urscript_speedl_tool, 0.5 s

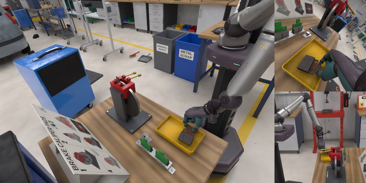R 198 608 468, -7 99 -9, -80 0 61, 7, tips 16 31 124, 16 61 125, 6 45 62, -11 43 56, -22 42 51. Base. Camera 1450, -6 61 79, 100 10 0

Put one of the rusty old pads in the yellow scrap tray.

speedl(in_tool([-0.003, 0.000, 0.008, -0.01, 0.00, 0.00]), a=5)
rq_move(217)
set_thumb([-0.001, -0.025, 0.005])
set_index([-0.003, 0.028, 0.005])
set_middle([0.000, -0.001, 0.006])
set_ring([0.000, -0.001, 0.005])
set_little([-0.001, 0.000, 0.003])
set_base([0.000, 0.000, 0.000])
